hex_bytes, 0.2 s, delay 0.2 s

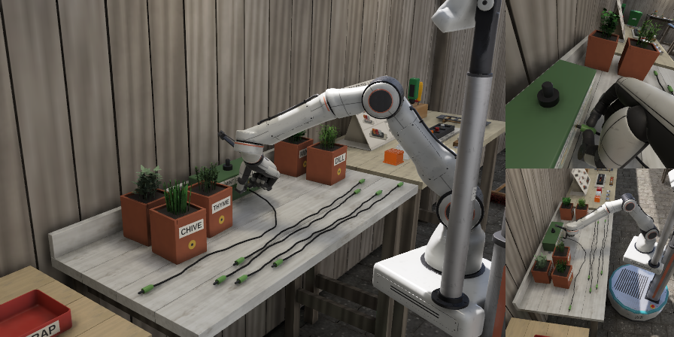R -21 690 1767, -32 91 26, 64 0 77, 0, tips 25 50 154, 26 77 157, 9 63 91, -14 61 81, -31 58 74. Base. Camera 1573, 0 33 95, 100 0 0

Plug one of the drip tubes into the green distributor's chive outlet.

8197FF812800800800FED80E83F7D18137BE7C88008008007F67FD7F4800800800800800800
